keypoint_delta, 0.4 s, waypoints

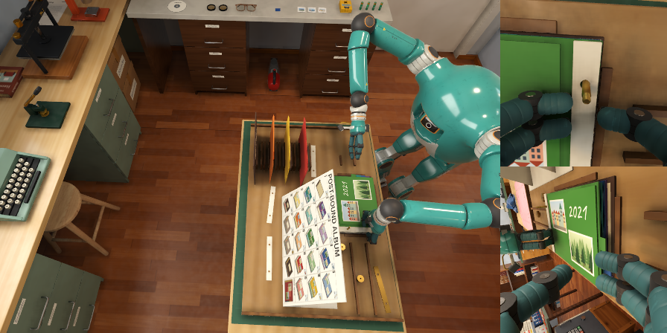R 448 1107 652, -4 51 -86, 4 86 51, 20, tips 0 -19 146, 12 18 147, -12 18 147. L 460 1173 352, 0 100 0, -4 0 -100, 19, tips 0 20 129, 12 -17 130, -12 -17 130. Base. Camera 2002, 0 88 48, 100 0 0

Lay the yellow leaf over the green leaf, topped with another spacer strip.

R500500500t500501500i500500500m500500500 L567371533500500505499500494t500498500i500500501m500501501 B500500500
